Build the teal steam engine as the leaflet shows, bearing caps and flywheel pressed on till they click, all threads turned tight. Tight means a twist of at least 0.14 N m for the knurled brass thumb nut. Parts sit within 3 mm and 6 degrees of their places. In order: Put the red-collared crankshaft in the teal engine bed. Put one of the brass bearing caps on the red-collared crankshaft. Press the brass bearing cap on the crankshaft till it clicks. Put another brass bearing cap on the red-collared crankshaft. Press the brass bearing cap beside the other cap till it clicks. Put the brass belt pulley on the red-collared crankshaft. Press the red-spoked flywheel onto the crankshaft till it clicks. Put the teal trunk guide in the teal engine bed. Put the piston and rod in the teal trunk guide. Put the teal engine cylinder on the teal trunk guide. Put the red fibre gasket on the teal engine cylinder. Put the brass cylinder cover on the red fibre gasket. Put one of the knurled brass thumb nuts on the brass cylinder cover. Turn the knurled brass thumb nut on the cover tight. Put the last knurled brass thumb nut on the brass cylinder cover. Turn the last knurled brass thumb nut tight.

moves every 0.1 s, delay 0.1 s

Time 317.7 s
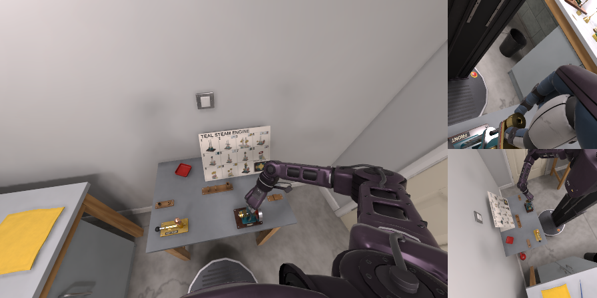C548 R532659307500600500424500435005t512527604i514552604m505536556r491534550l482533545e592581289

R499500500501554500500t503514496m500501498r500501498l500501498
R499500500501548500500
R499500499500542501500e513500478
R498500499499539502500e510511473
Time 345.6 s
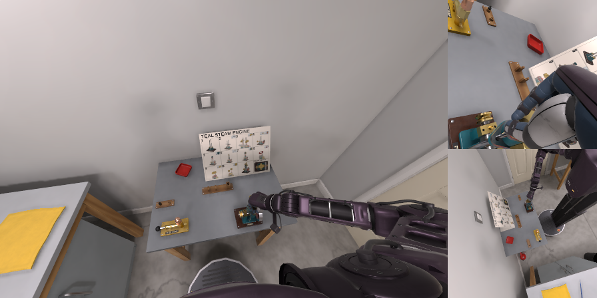C548 R531659306499600499421499561000t516531604i515546605m505536559r491534553l482533548e604584269

R499501502500500500500t497498500i498506501l500500501
R498501499i498502500r500500502l500500502
Rt496501499i499500500
Ri500498500
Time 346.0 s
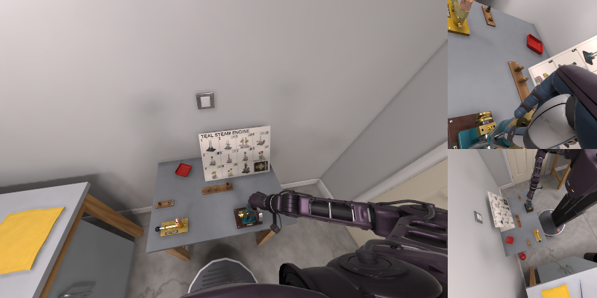C548 R531659306498600499421499561005t513526605i513553606m505536563r491534555l482533549e604584268

Rt497502500
Rt498495500i500505500
Rt499494500
Rt499493499
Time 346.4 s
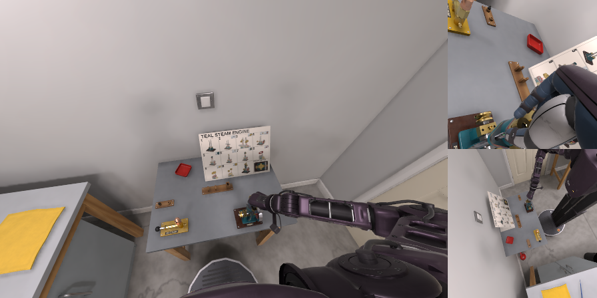C548 R531659306498600499421499561006t511526605i513552606m505536563r491534555l482533550e604584269

Rt501497500
Rt502500500
hold
hold
R501500501500500499500
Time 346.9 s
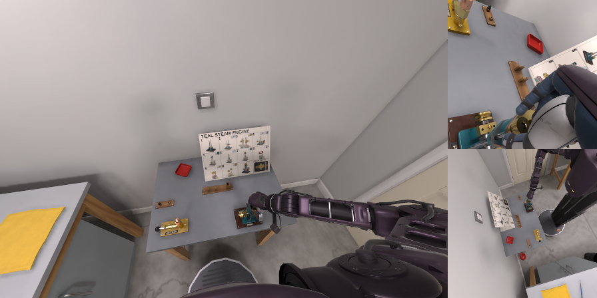C548 R531659306498600499421499561013t512521604i513557606m505536563r491534555l482533550e604584269

R502501503500498498500
R502501502500485498500
R500501500500472499500
R500501500500465500500
